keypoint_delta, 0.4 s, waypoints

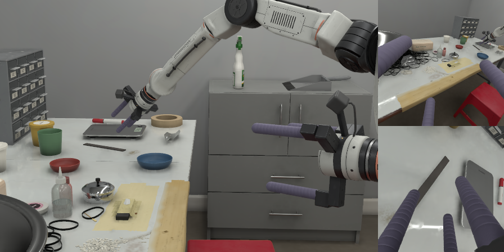R -244 444 1871, -64 68 36, -63 -73 25, 64. L 147 246 862, -77 7 64, 58 -34 74, 116. Camera 544, 0 24 97, 100 0 0

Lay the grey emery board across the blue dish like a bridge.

R461537518492500490499498501 L500501499500499501500499501
